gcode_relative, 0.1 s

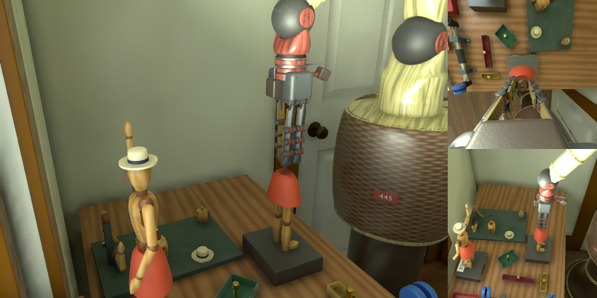R 434 -186 281, 1 0 -100, -55 -84 -1, 29. Base. Camera 1137 104 577, -79 -50 -36, -54 84 -1

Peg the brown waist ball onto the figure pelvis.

G91 G1 X0.4 Y0.1 Z-5.5 A0.0 B0.0 C0.0 S20.3
